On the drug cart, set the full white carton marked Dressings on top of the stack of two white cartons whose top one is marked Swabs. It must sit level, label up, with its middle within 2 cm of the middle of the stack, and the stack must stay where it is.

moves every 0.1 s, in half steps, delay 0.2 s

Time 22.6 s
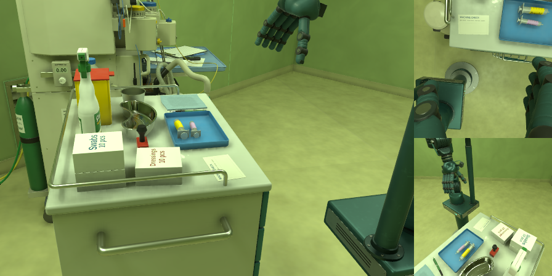C525 R550547488473596492464498593126t500424645i535574647m512574647r488574647l465574647

hold
R483508496498502502500
R458520492495506505500
R434534487491510509500
R417542483491512511500
R408546481492514513500
R402550479492514513500
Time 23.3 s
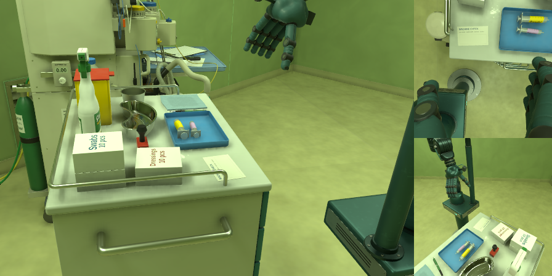C525 R540551486468594489469500595126t500424645i535574647m512574647r488574647l465574647

R404550477494512513500
R404552475496512513500
R407550473498512512500
R407554469498510512500
R408556464498510512500
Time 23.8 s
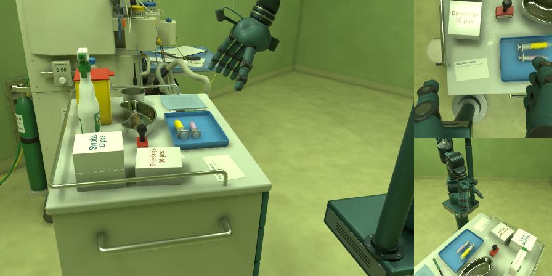C525 R514564480458590488480503598126t500424645i535574647m512574647r488574647l465574647

R414556464499508510500
R415560457501508510500
R421562453501506510500
R434558451501504510500
R444556449503502510500
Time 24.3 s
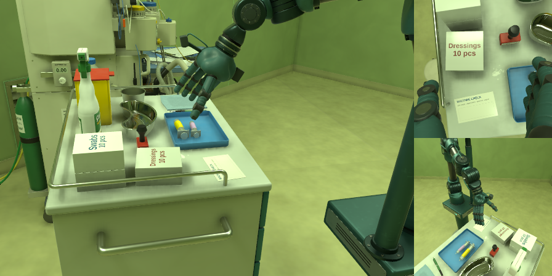C525 R491580470449586491487502599126t500424645i535574647m512574647r488574647l465574647

R459546453503502508500
R474538461501500506500
R486524474501500504500
hold
hold
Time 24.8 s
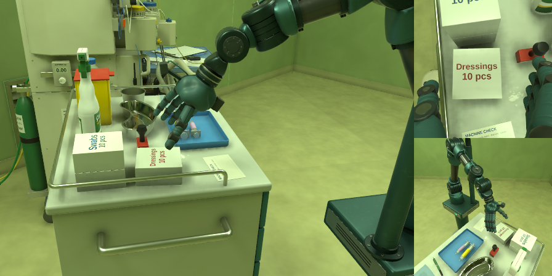C525 R480592459444583493488500599126t500424645i535574647m512574647r488574647l465574647

hold
hold
R489516506t500502500i500498500m500498500r500498500l500498500
R479532511t500505500i500495500m500495500r500495500l500495500
R476546514t500508500i500492500m500492500r500492500l500492500
R479546509t500510500i500490500m500490500r500490500l500490500
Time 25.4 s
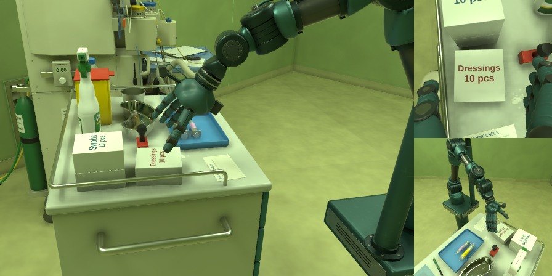C525 R479593458444582494489500599126t500425645i535573647m512573647r488573647l465573647

R484542504t500510500i500490500m500490500r500490500l500490500
R490530501t500508499i500496499m500496499r500496499l500496499
R493516509t500504499i500496499m500496499r500496499l500496499
R495506519t500499499i500498500m500498500r500498500l500498500
R496504527t500502500
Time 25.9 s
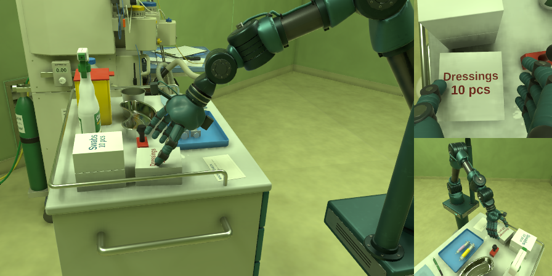C525 R474604460444582493489500599105t500437645i535560647m512560647r488560647l465560647

R495500525t500502500
R496490515t500506501i500498500m500498500r500498500l500498500
R499480504t500510502i500497500m500497500r500497500l500497500
R500480500t500512502i500496501m500496501r500496501l500496501
Rt500501500i500501500m500501500r500501500l500501500
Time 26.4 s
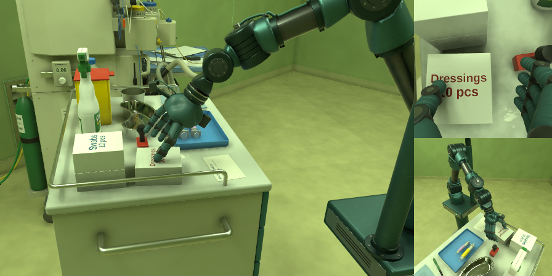C525 R473604465444582493489500599103t500436644i535558647m512558647r488558647l465558647

Rt500498499
hold
R500502498
R504506485i500501500m500501500r500501500l500501500
R506512473
R505518477
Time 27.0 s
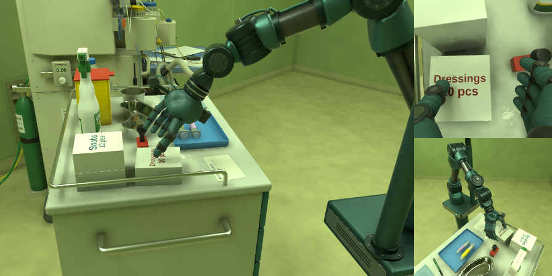C525 R473602465444582494489500599098t500440645i535557647m512557647r488557647l465557647

R503520490
R499514506
R497510519
R495508525
R495504525
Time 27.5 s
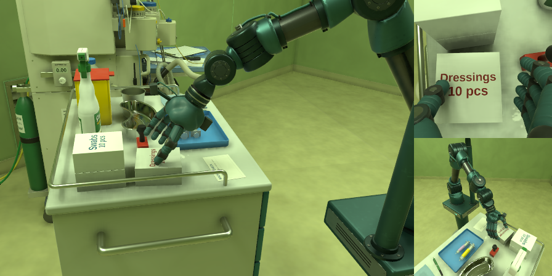C525 R473604461443582493489501599100t500439644i535558647m512558647r488558647l465558647

R496494517t500505501
R497482508t500506501
R498482502
Rt500501501
hold
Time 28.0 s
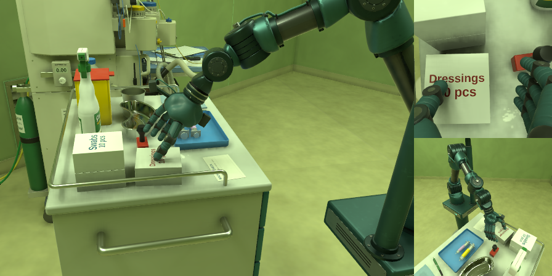C525 R472603466444582493489501599101t500439644i535558647m512558647r488558647l465558647

Rt500499500
Rt500498500i500502500m500502500r500502500l500502500
R504500487t500495500i500506500m500506500r500506500l500506500
R509502475t500491500i500509500m500509500r500509500l500509500
R507502465t500491500i500508500m500508500r500508500l500508500
R505504465
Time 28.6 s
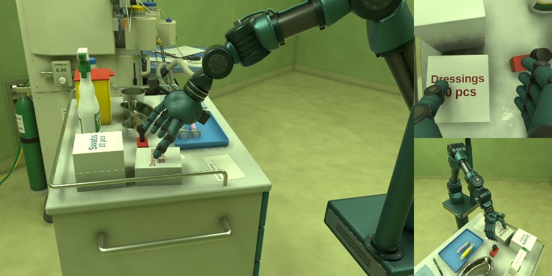C525 R473602465444582493489500599103t500438645i535560647m512560647r488560647l465560647

R504506471
R503510477
R500512488
R499514494
R500514498
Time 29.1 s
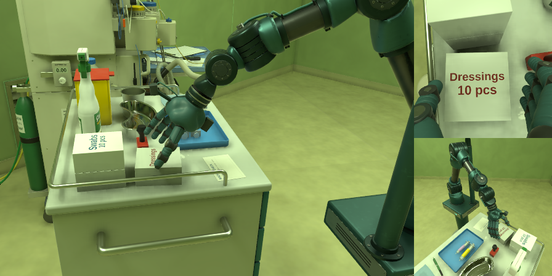C525 R474604457444582494489500599120t500430645i535568647m512568647r488568647l465568647

R500512502
R501508506
R499504510
R498502514
R498500516
